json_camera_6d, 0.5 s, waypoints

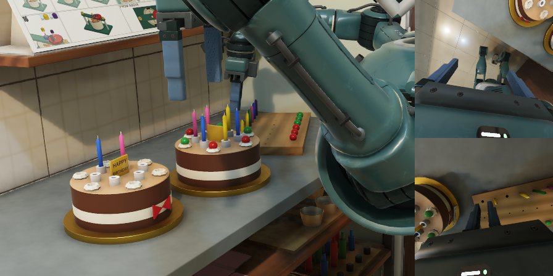R 66 -75 1453, -8 95 29, 22 -27 94, 17. L -14 -74 796, 6 96 27, 38 -27 88, 110. Base. Camera 427, -6 -96 -27
{"right": {"position": [0.066, -0.075, 1.453], "rotation": [-0.973, -0.136, 0.186, 0.217, -0.270, 0.938], "gripper": 0.017}, "left": {"position": [-0.014, -0.074, 0.796], "rotation": [-0.921, -0.048, 0.386, 0.384, -0.269, 0.883], "gripper": 0.110}, "base": [0.000, 0.000, 0.000]}

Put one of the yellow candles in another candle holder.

{"right": {"position": [0.086, -0.058, 1.487], "rotation": [-0.973, -0.137, 0.187, 0.218, -0.273, 0.937], "gripper": 0.017}, "left": {"position": [-0.014, -0.074, 0.796], "rotation": [-0.921, -0.048, 0.386, 0.385, -0.268, 0.883], "gripper": 0.110}, "base": [0.000, 0.000, 0.000]}
